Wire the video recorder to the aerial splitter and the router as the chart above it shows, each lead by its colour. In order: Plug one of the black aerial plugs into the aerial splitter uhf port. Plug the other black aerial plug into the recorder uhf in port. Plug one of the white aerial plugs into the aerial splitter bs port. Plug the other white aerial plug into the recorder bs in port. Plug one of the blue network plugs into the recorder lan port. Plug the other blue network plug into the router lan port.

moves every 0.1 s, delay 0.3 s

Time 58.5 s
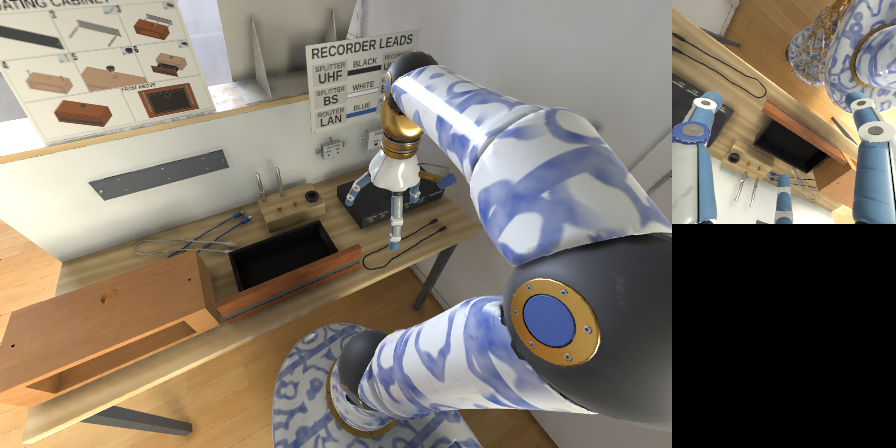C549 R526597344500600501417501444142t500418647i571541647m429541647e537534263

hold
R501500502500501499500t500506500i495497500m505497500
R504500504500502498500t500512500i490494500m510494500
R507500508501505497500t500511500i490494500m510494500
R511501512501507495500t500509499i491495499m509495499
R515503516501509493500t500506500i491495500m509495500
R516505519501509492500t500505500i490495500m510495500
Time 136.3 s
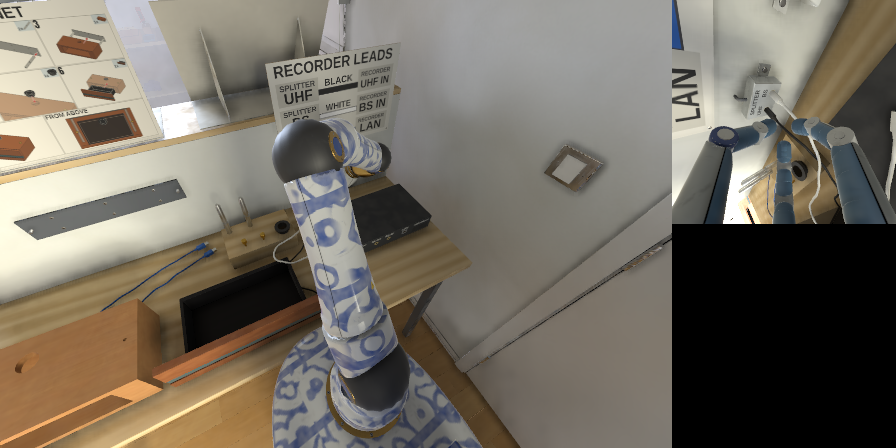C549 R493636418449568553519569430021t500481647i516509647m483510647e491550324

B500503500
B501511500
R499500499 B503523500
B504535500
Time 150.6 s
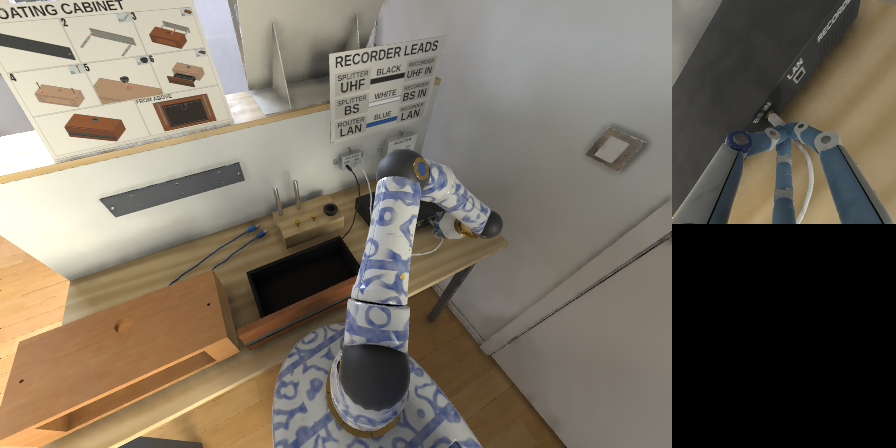C549 R588673402493574567553559439000t500496644i507503647m493504647e529577350

R500500509494499516500
R500499508493500517500
R501499507493500517500
R500500507493499516500
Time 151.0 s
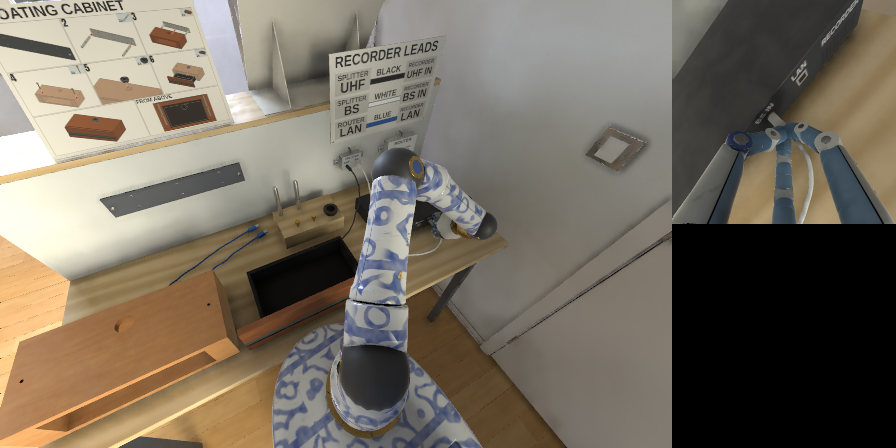C549 R588673403490575565550560438000t500497644i507504647m493504647e529577350

R499500506496499510500
R498500506499500504500
hold
hold
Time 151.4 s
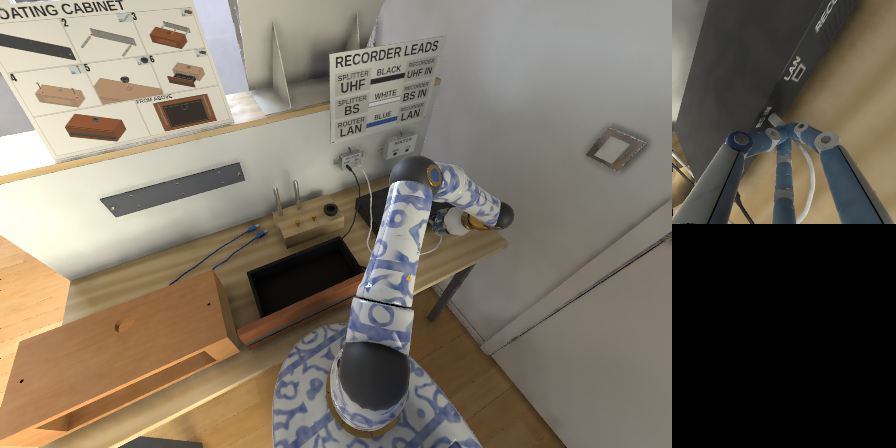C549 R589673403473578556537562431000t500497644i507504647m493504647e538581349

R499500501
R500500498
R501500498
hold
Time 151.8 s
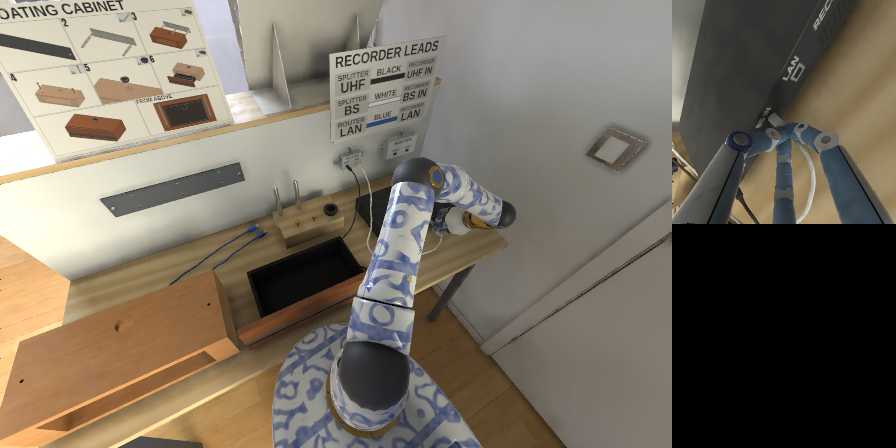C549 R589673403472578556536562430000t500497644i507504647m493504647e539582349

hold
R500500499t500522483i467482468m533482468
Rt500508493i482490485m518490485
Rt500491500i501502497m499502497
Rt500486502i509507500m491506500
Ri510508501m490507501
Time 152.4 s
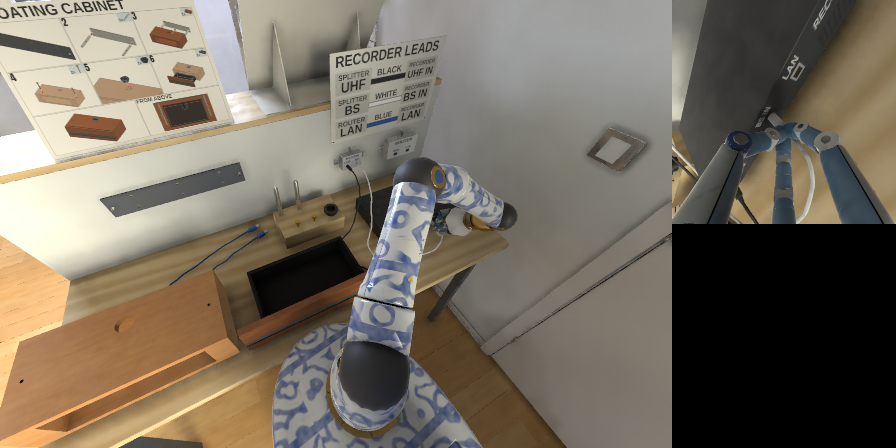C549 R589673402472578556535563431000t500496644i507503647m493503647e540582349

Ri508506502m492505502
Ri504502501
Ri501500500
hold
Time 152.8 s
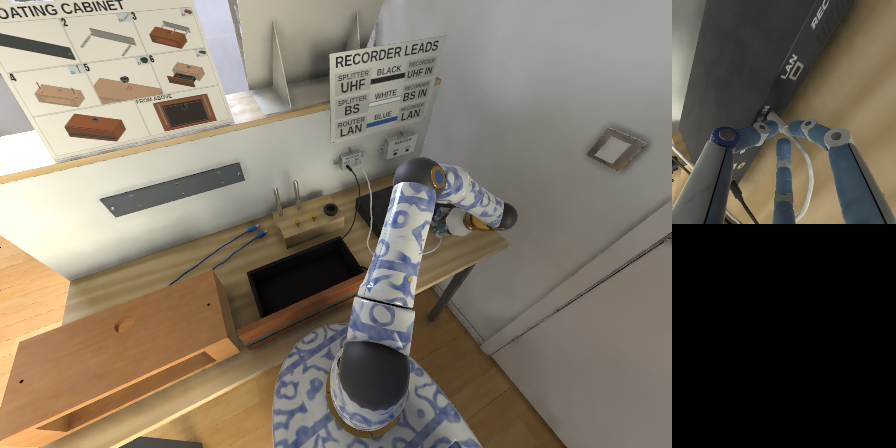C549 R589673402472578556535563431017t500483646i514509646m486508646e540582349

hold
R500498500
R500497499
R501493497
R503487494
R504482492
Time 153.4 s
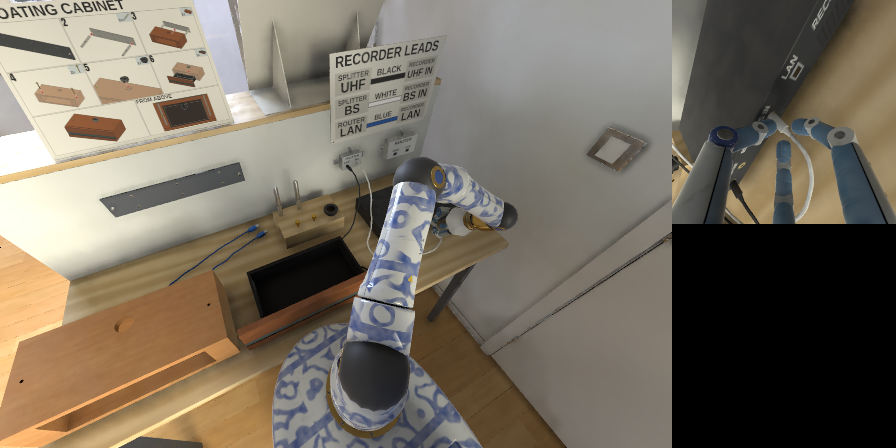C549 R589672402472578556535563431021t500482646i516509646m484509647e540581349

R505478491
R504480493
R502484496
R500490498
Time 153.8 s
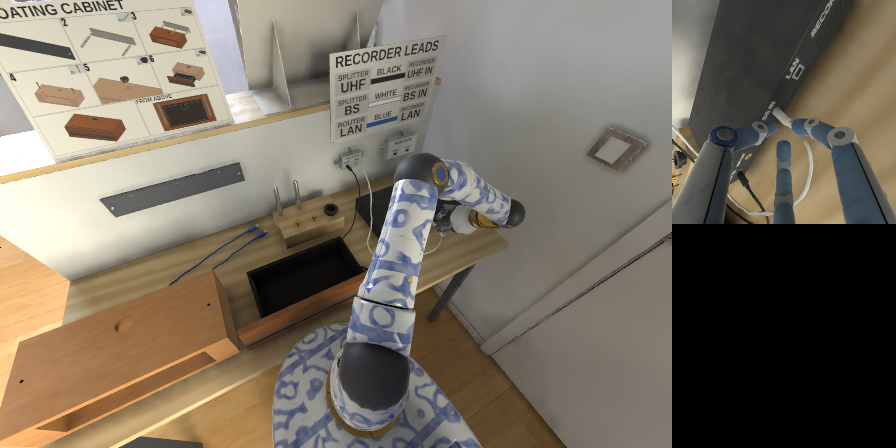C549 R591665399472578556535563431021t500482646i516509646m484509647e540577346

hold
hold
hold
R500497500
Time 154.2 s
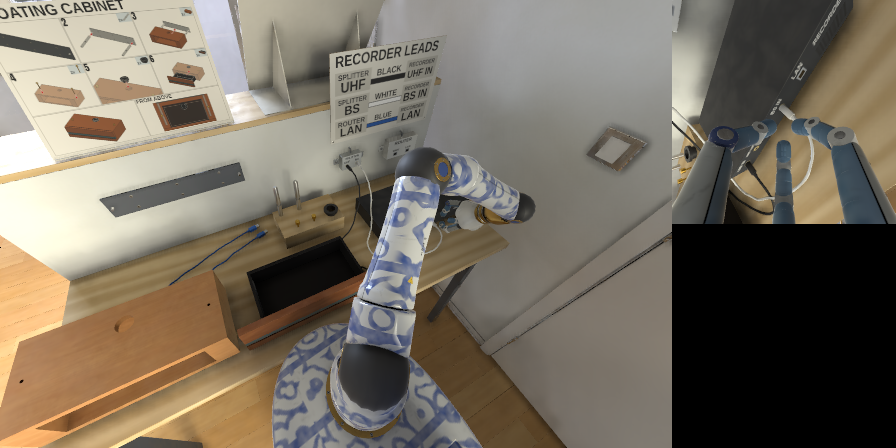C549 R591660398472578556535563431021t500482646i516509646m484509647e539574345

R500491500e501493501
R500483500e501485501
R500478500e501480500
R500479500e501480500
R500483500e501483501
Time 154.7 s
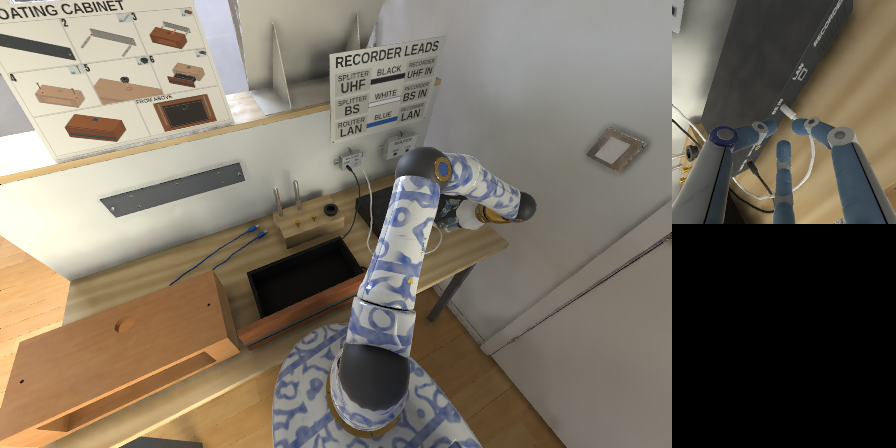C549 R591660398472578556535563431021t500482646i516509646m484509647e539574345

R500492500e501491501
R500498500
hold
hold
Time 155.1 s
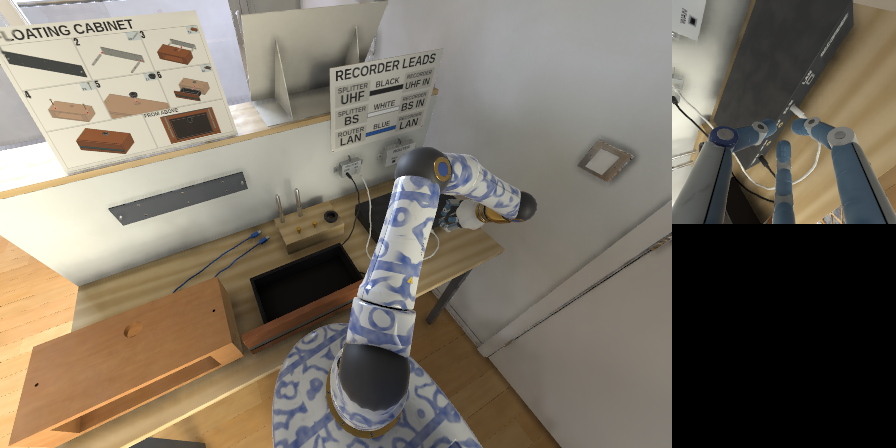C549 R591660398472578556535563431021t500482646i516509646m484509647e539574345

hold
hold
hold
hold
hold
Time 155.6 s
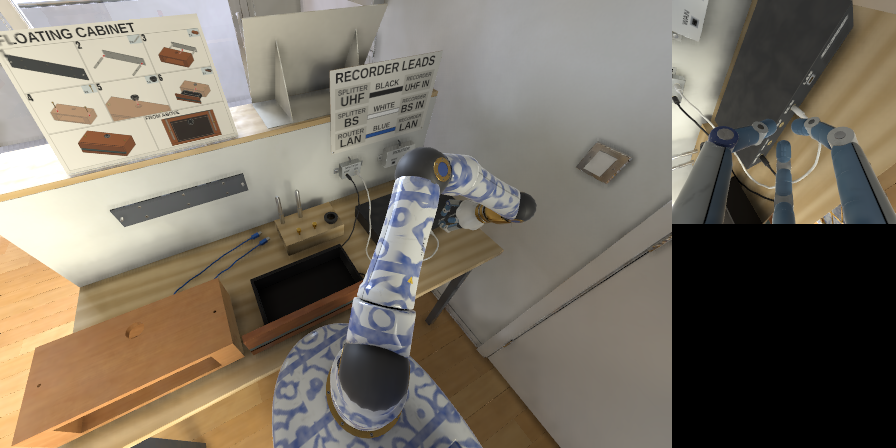C549 R591660398472578556535563431021t500482646i516509646m484509647e539574345

hold
R495497500499501502500
R489494500497503504500
R480490499494505507500
R472487498491507509500
R464485498489509510500
R459485498489510510500
R455486498489510510500
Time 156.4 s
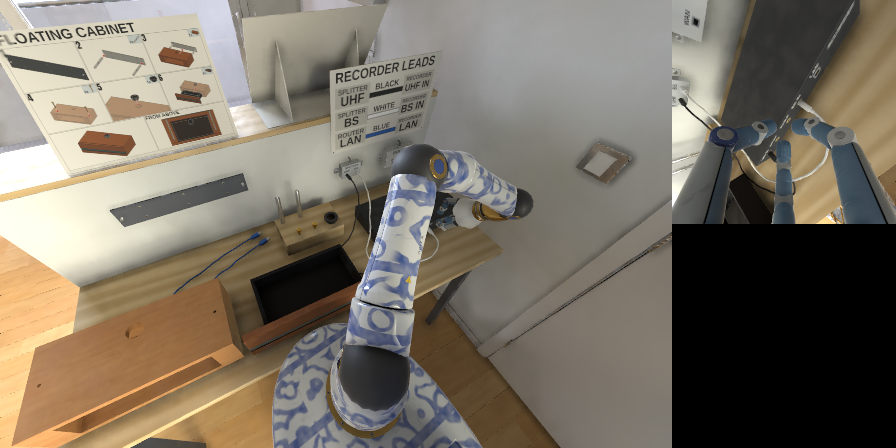C549 R587658397470579554529562427021t500482646i516509646m484509647e536571345

R452486497488510509500
R449488496488509509500e463485490
R447489496488509508500e463487489
R447491496488509507500e464487486
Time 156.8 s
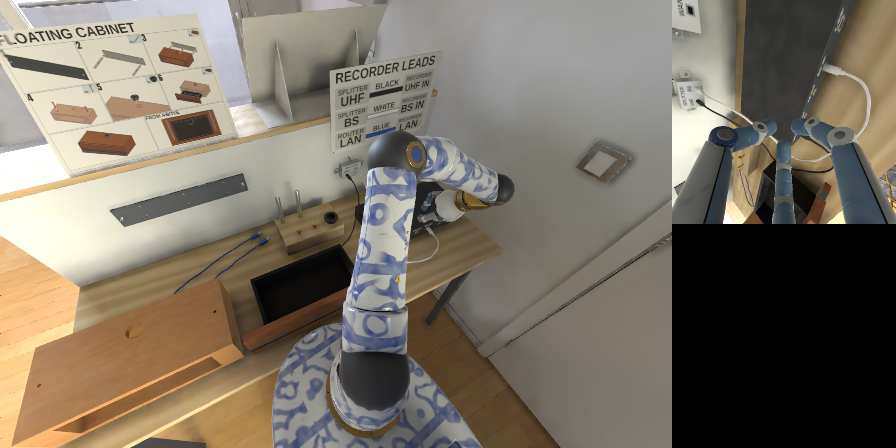C549 R569652396466582546509552415021t500482646i516509646m484509647e523563342

R447492496489508506500e465487483
R447494496490507505500e467489481
R447495496491507504500e468490480
R447496496492507503500e468491478
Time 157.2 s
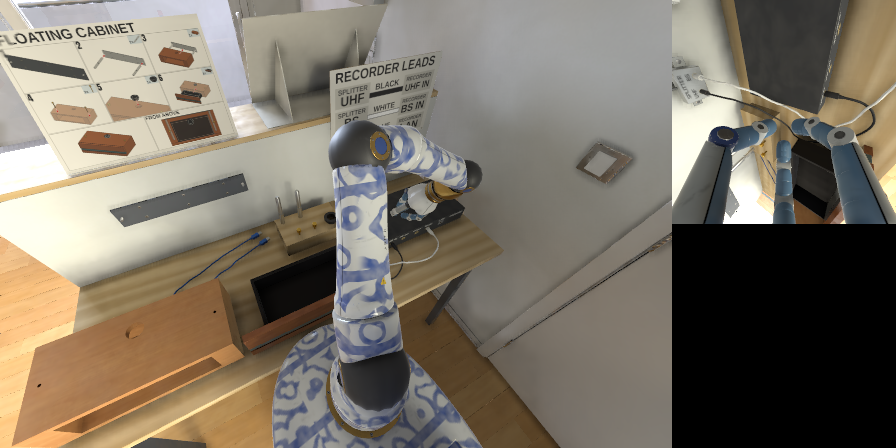C549 R544647394462585536489534407021t500482646i516509646m484509647e503555334

R446497495492507502500e469492477
R446498495492507501500e470494476
R447499496493507500500e470496476
R446500496494506499500e471498476
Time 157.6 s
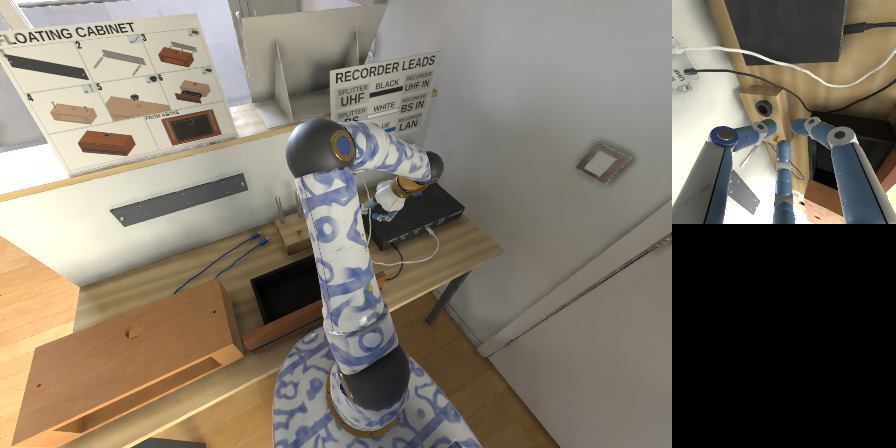C549 R524645392462587530478523405021t500482646i516509646m484509647e493552327

R447501496495506499500e472500477
R447503496496506498500e471503476
R447504496496506497500e470506476
R446506496497506496500
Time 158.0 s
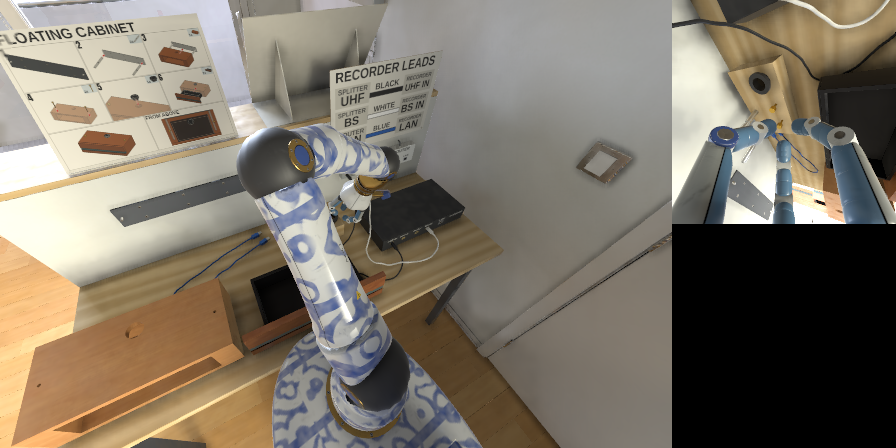C549 R498644389465591524467513406021t500482646i516509646m484509647e477550314

R446507496498507495500
R447509496499507494500
R447510497500507493500
R448513498501507491500
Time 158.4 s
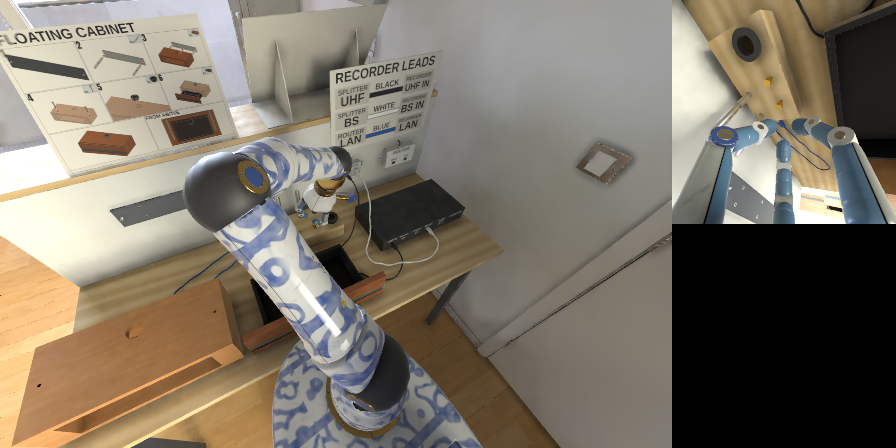C549 R478646388472593523460510409021t500482646i516509646m484509647e467553306

R448515498502507490500e462537476
R449519498504508489500
R451521499506508488500
R456524501507508487500
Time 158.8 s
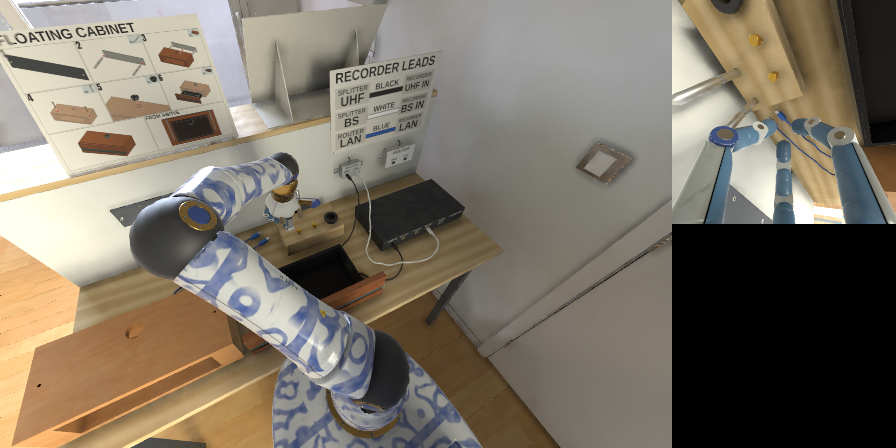C549 R455651386485596525451515414021t500482646i516509646m484509647e453562296

R462526502508508486500
R469527503509508486500
R476528504509508487500
R482530505510508488500
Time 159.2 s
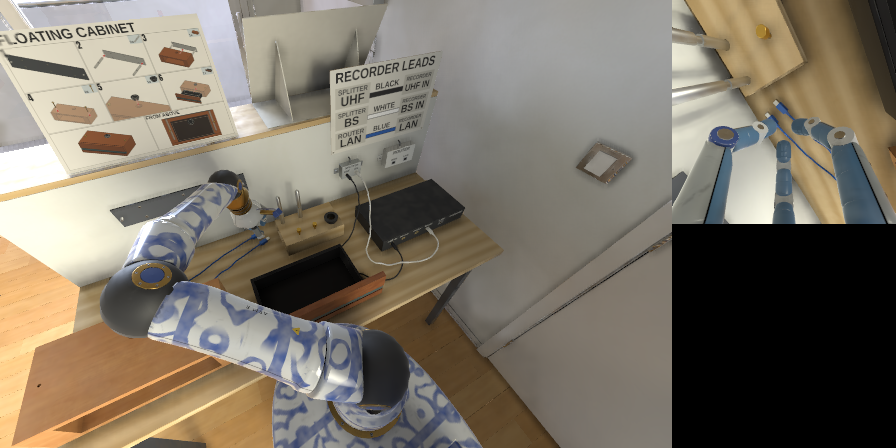C549 R435660386507594532446531422021t500482646i516509646m484509647e438583287

R487531506511508488500
R493531506510507488500
R498529507509506489500
R501522506507504492500
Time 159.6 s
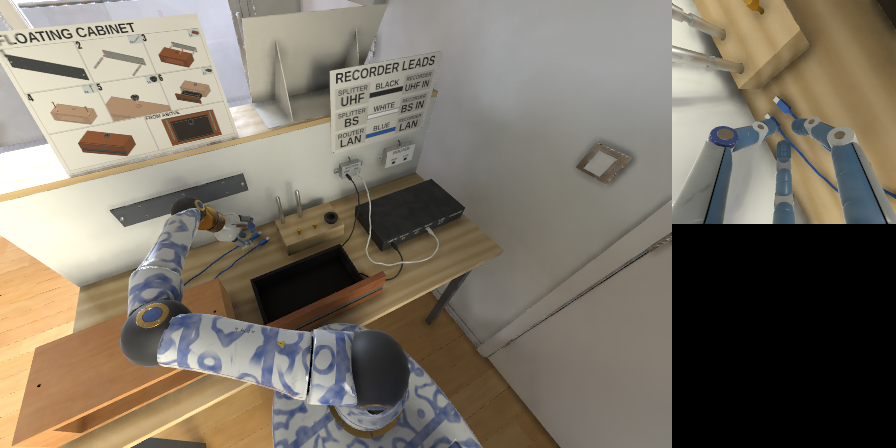C549 R425672388530585542446552434021t500482646i516509646m484509647e431607285

R502514504505503495500
R502507502
R501502501501500500500
hold
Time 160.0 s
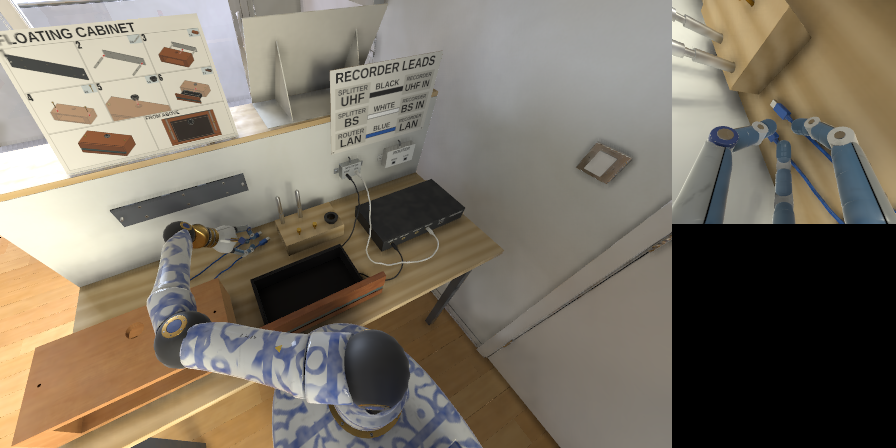C549 R423684390547573549450568447021t500482646i516509646m484509647e432625289

hold
R500500500
hold
hold
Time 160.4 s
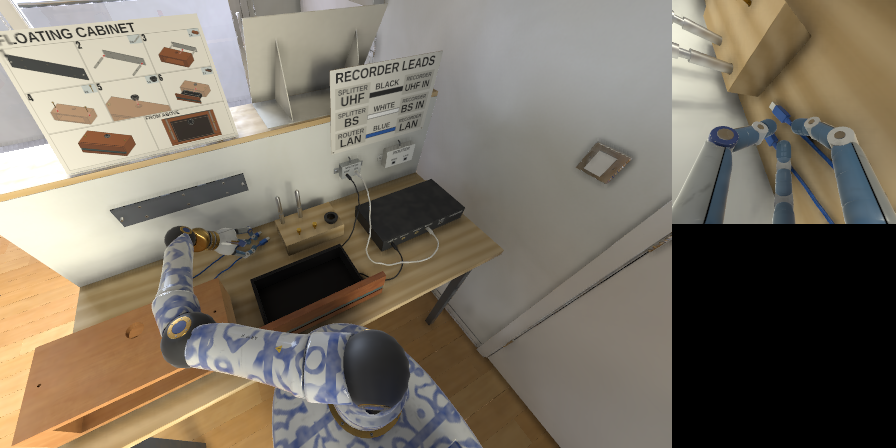C549 R424685391549571551451571449021t500482646i516509646m484509647e433627290

hold
R502501502
R503503503
R503503504
R503503503
R503503503
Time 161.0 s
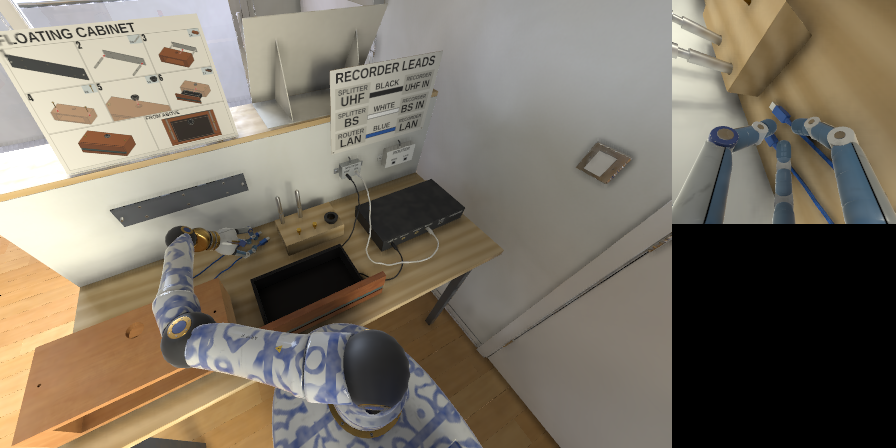C549 R424686391549571551451571449021t500482646i516509646m484509647e433627290

R504503503
R504503504
R503502504
R503502503
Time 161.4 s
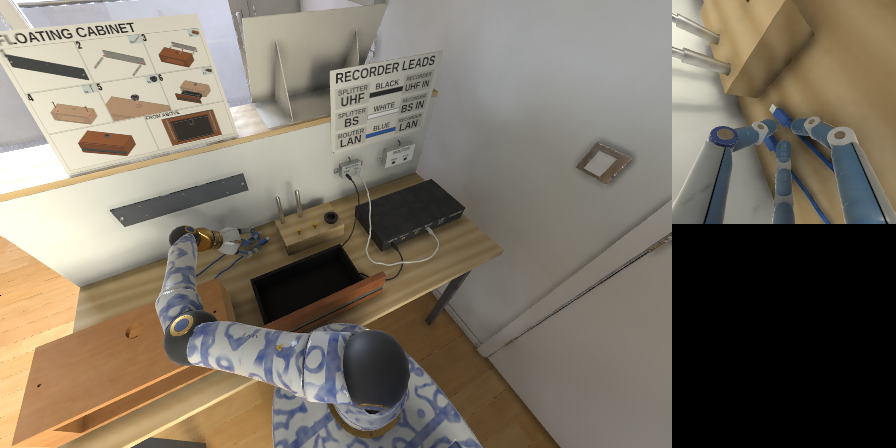C549 R425687393549571551451571449021t500482646i516509646m484509647e433628291

R503503503
R503503503
R503503503
R502503502
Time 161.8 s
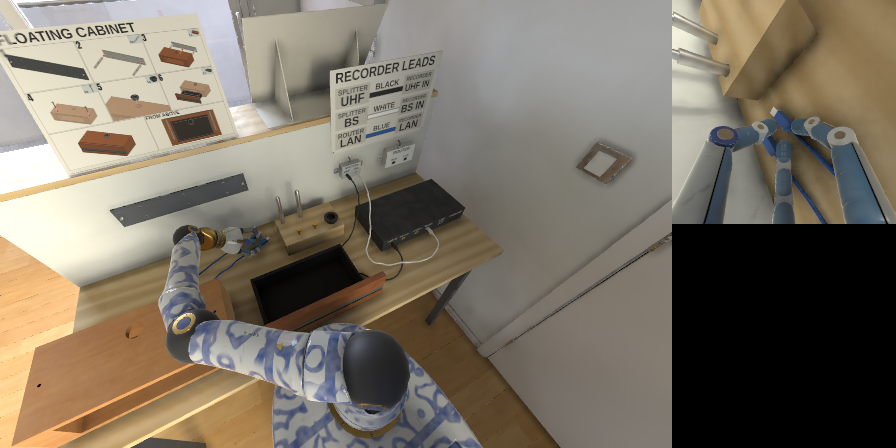C549 R427689394549571551451571449021t500482646i516509646m484509647e433629292

R501504501
R500505500
R500505500
R500505500
